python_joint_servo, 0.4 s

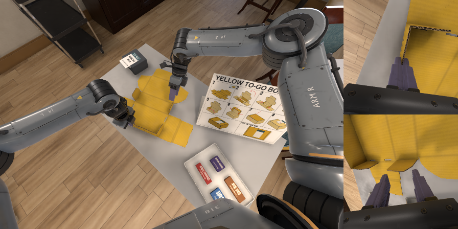R joints 103 22 -129 75 -55 46 -79, 525 -146 913, -32 30 -90, 65 -62 -44, 46. L joints 91 24 -107 96 -74 -1 28, 474 111 867, 0 0 -100, 73 -69 0, 3. Torso joints 479. Base. Head -20 69. Camera 213 -19 1506, 34 -13 -93, -35 -94 0
right.servo_j([1.805, 0.388, -2.253, 1.317, -0.954, 0.800, -1.382])
right.gripper.move(0.046)
left.servo_j([1.581, 0.422, -1.866, 1.677, -1.283, -0.023, 0.492])
left.gripper.move(0.003)
torso.move(0.479)
base.move(0.000, 0.000, 0.000)
head.move(-0.356, 1.201)

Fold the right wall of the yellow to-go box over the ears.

right.servo_j([1.769, 0.383, -2.251, 1.313, -0.935, 0.769, -1.375])
left.servo_j([1.570, 0.424, -1.872, 1.672, -1.271, -0.028, 0.486])
left.gripper.move(0.000)
